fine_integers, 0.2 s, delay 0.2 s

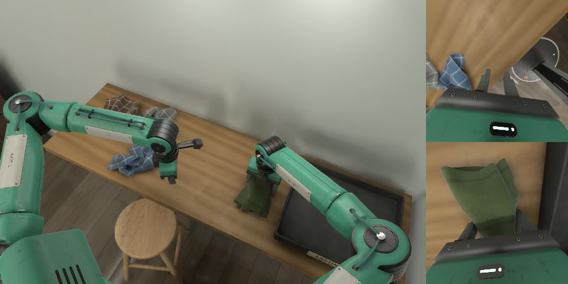R 649 -128 16, 0 -1 -100, 2 -100 1, 82. L 500 134 109, 1 -1 -100, -86 -50 0, 30. Base. Camera 133 -191 927, 53 26 -80, 44 -90 0
64919,-12774,1649,31363,295,35,8186,49977,13436,10861,27189,-15651,137,3046,0,0,0

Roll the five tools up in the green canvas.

64833,-12782,4018,31364,293,35,8183,49970,13444,10863,27189,-15652,138,3046,-1,-4,-2
